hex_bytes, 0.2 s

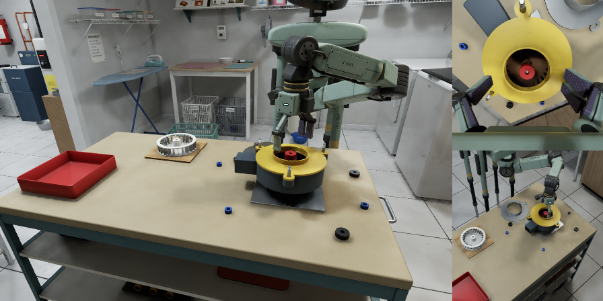R 175 305 694, 0 100 0, 74 0 67, 120. Base. Camera 456, -1 42 91, 100 3 0

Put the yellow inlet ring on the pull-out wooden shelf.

8047F187A800800800000800800800
